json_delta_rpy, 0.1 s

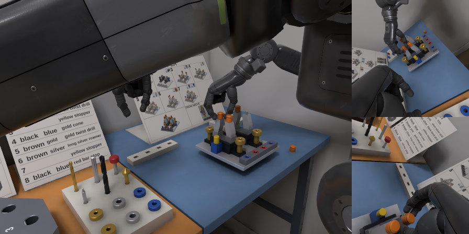R 441 -26 148, 4 1 -100, 61 79 3, 20, tips 15 29 124, 24 64 125, 6 64 125, -10 42 60, -22 40 55. L 361 264 251, 0 1 -100, -26 96 0, 14, tips 15 -26 124, 15 -67 126, 6 -43 74, -10 -40 66, -21 -39 59. Base. Camera -147 421 425, 84 -42 -36, -46 -89 -4

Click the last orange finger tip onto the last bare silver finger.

{"right": {"position": {"x": 0.2, "y": -0.1, "z": 2.8}, "grip": 0.23, "thumb": {"thumb_x": 0.0, "thumb_y": -1.6, "thumb_z": 0.0}, "index": {"index_x": 0.0, "index_y": 1.7, "index_z": 0.0}, "middle": {"middle_x": 0.0, "middle_y": 1.7, "middle_z": 0.4}, "ring": {"ring_x": 0.0, "ring_y": 0.2, "ring_z": 1.6}, "little": {"little_x": 0.8, "little_y": -0.2, "little_z": 1.2}}}
